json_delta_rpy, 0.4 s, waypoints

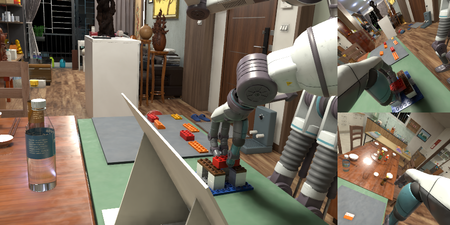R 639 -187 513, 0 0 -100, 100 0 0, 119, tips 21 -14 152, 30 130 154, 6 130 155. L 475 334 84, 0 -2 -100, -19 98 -2, 26, tips 22 -35 153, 34 -81 154, 10 -81 154. Camera 779 1088 398, -19 -95 -25, -98 18 5

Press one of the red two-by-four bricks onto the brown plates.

{"right": {"position": {"x": 0.2, "y": -0.5, "z": -0.7}, "rotation": {"roll": 0.3, "pitch": 0.0, "yaw": -0.1}}, "left": {"position": {"x": 1.4, "y": -3.9, "z": -1.6}, "rotation": {"roll": -0.2, "pitch": -1.1, "yaw": -0.8}, "grip": 0.09, "thumb": {"thumb_x": 2.8, "thumb_y": -27.1, "thumb_z": -9.1}, "index": {"index_x": -1.7, "index_y": 12.9, "index_z": -3.8}, "middle": {"middle_x": -1.7, "middle_y": 14.5, "middle_z": -6.2}}}
